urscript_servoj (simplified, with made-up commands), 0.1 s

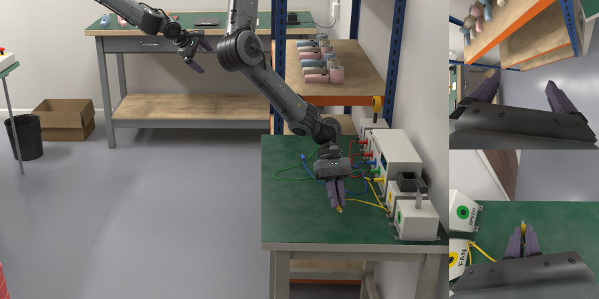R joints -34 23 5 77 22 -62 -76, 64 -597 60, -28 -55 -78, -89 45 0, 11. L joints -58 40 -24 131 35 -24 129, 212 269 258, 71 0 -71, -66 -35 -66, 94. Torso joints 708. Base. Camera -935 -1464 833, 53 74 -42, 81 -59 -2
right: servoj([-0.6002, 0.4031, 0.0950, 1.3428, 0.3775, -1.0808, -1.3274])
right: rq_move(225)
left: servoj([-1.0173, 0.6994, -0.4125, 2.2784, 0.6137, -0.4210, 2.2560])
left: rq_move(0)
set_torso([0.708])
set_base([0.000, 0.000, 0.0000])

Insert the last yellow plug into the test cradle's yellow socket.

right: servoj([-0.6548, 0.4758, 0.0051, 1.3791, 0.3626, -0.9547, -1.3748])
right: rq_move(255)
left: servoj([-1.0171, 0.6984, -0.4132, 2.2779, 0.6142, -0.4207, 2.2549])
set_base([0.000, 0.000, -0.0001])
